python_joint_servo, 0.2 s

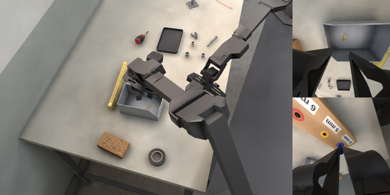R joints 67 55 55 1 47 -3, 308 121 55, 14 37 -92, -93 36 0, 7. L joints 31 37 76 9 63 -70, 490 174 104, -1 -16 -99, 99 -12 1, 34. Camera 188 636 938, 30 -45 -84, -90 -43 -10
right.servo_j([1.171, 0.955, 0.966, 0.014, 0.816, -0.044])
right.gripper.move(0.007)
left.servo_j([0.548, 0.653, 1.320, 0.160, 1.097, -1.216])
left.gripper.move(0.034)

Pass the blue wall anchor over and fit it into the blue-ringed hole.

right.gripper.move(0.022)
